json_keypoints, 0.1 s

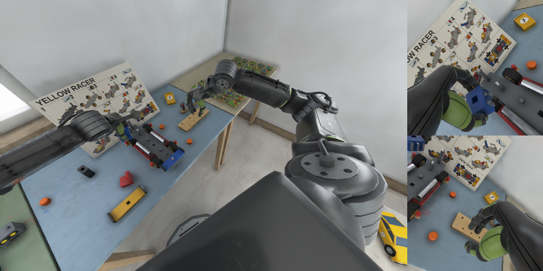R 481 -251 183, 1 1 -100, 95 31 1, 21, tips 15 29 125, 24 65 125, 7 65 125, -9 40 66, -21 39 60. L 565 47 148, 15 -2 -99, -99 8 -15, 44, tips 15 -17 124, 24 -76 125, 7 -76 125, -10 -43 56, -22 -42 51. Base. Camera 87 -41 582, 53 -33 -78, -53 -85 0
{"right": {"points": [480.5, -252.2, 303.2, 462.0, -257.0, 183.0, 500.8, -244.4, 183.4], "thumb": [15.0, 28.9, 124.6], "index": [23.7, 64.6, 125.3], "middle": [6.8, 64.7, 125.3], "ring": [-9.5, 39.9, 66.1], "little": [-20.9, 39.2, 59.7]}, "left": {"points": [547.5, 49.5, 266.3, 533.4, 49.2, 142.9, 596.6, 44.0, 152.4], "thumb": [15.3, -17.3, 124.2], "index": [23.9, -76.4, 125.1], "middle": [6.8, -76.5, 125.1], "ring": [-10.0, -42.8, 56.1], "little": [-22.0, -42.1, 51.0]}, "base": [0.0, 0.0, 0.000]}

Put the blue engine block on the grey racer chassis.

{"right": {"points": [480.1, -252.8, 303.4, 461.5, -257.6, 183.2, 500.6, -244.9, 183.7], "thumb": [14.9, 28.5, 123.9], "index": [23.7, 64.5, 125.3], "middle": [6.8, 64.8, 125.2], "ring": [-9.5, 39.8, 66.1], "little": [-21.5, 39.3, 58.9]}, "left": {"points": [582.1, 7.6, 270.1, 576.2, 5.8, 147.7, 623.5, 17.3, 155.2], "thumb": [16.2, -28.6, 122.3], "index": [23.4, -70.6, 124.3], "middle": [6.6, -71.7, 124.2], "ring": [-10.0, -42.4, 56.1], "little": [-21.6, -41.9, 51.3]}, "base": [0.0, -0.1, 0.000]}
